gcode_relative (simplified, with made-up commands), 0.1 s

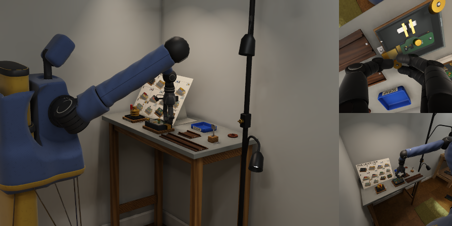R 715 -95 909, 1 0 -100, 44 90 1, 5, tips 0 -15 157, 15 10 158, -15 16 159. Base. Camera -837 -2288 1658, 56 79 -25, 82 -57 1

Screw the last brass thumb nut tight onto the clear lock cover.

G91 G1 X0.0 Y0.2 Z-0.8 A0.0 B-0.1 C-4.9 S0.0
